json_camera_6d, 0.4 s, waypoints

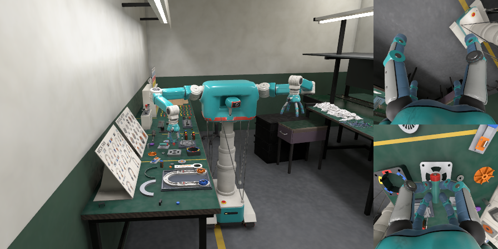R -86 113 1722, 3 96 29, -67 -20 71, 23, tips 0 -18 122, 17 0 123, 0 18 123, -18 0 123. L 714 -81 1712, 2 95 30, -100 3 -3, 126, tips 0 73 123, 73 0 123, 0 -73 123, -73 0 123. Base. Camera 1516, -2 -96 -30
{"right": {"position": [-0.086, 0.113, 1.722], "rotation": [-0.740, 0.216, -0.637, -0.672, -0.201, 0.713], "gripper": 0.023, "thumb": [0.000, -0.018, 0.122], "index": [0.017, 0.000, 0.123], "middle": [0.000, 0.018, 0.123], "ring": [-0.018, 0.000, 0.123]}, "left": {"position": [0.714, -0.081, 1.712], "rotation": [0.041, 0.296, -0.954, -0.999, 0.034, -0.032], "gripper": 0.126, "thumb": [0.000, 0.073, 0.123], "index": [0.073, 0.000, 0.123], "middle": [0.000, -0.073, 0.123], "ring": [-0.073, 0.000, 0.123]}, "base": [0.000, 0.000, 0.000]}

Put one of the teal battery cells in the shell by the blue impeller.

{"right": {"position": [-0.053, 0.125, 1.680], "rotation": [-0.977, 0.081, -0.196, -0.212, -0.286, 0.934], "gripper": 0.008, "thumb": [0.000, -0.011, 0.119], "index": [0.005, 0.000, 0.117], "middle": [0.000, 0.005, 0.117], "ring": [-0.005, 0.000, 0.117]}, "left": {"position": [0.714, -0.081, 1.712], "rotation": [0.041, 0.295, -0.954, -0.999, 0.034, -0.032], "gripper": 0.126, "thumb": [0.000, 0.073, 0.123], "index": [0.073, 0.000, 0.123], "middle": [0.000, -0.073, 0.123], "ring": [-0.073, 0.000, 0.123]}, "base": [0.000, 0.000, 0.001]}
